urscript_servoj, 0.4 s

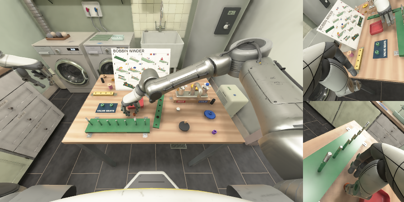R joints 91 36 -93 119 84 -33 3, 470 111 36, 0 0 -100, -16 99 0, 24, tips 15 31 135, 25 71 135, 7 71 135, -11 43 71. L joints 20 101 -10 102 128 -68 -42, 518 509 202, 0 -1 -100, -58 82 -1, 5, tips 16 -36 134, 17 -66 135, 7 -47 80, -11 -44 71. Torso joints 634. Base. Head 0 48. Camera 133 3 511, 67 0 -75, 0 -100 0
servoj([1.5826, 0.6220, -1.6220, 2.0748, 1.4672, -0.5809, 0.0485]) # right
rq_move(195) # right
set_thumb([0.015, 0.031, 0.135]) # right
set_index([0.025, 0.071, 0.135]) # right
set_middle([0.007, 0.071, 0.135]) # right
set_ring([-0.011, 0.043, 0.071]) # right
servoj([0.3550, 1.7678, -0.1708, 1.7852, 2.2275, -1.1885, -0.7314]) # left
rq_move(244) # left
set_thumb([0.016, -0.036, 0.134]) # left
set_index([0.017, -0.066, 0.135]) # left
set_middle([0.007, -0.047, 0.080]) # left
set_ring([-0.011, -0.044, 0.071]) # left
set_torso([0.634])
set_base([0.000, 0.000, 0.0000])
set_head([-0.0007, 0.8381])

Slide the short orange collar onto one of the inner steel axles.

servoj([1.5418, 0.6257, -1.6422, 2.0737, 1.3546, -0.5760, 0.1517]) # right
set_thumb([0.016, 0.031, 0.134]) # right
set_index([0.026, 0.071, 0.136]) # right
rq_move(243) # left
set_head([-0.0022, 0.8381])
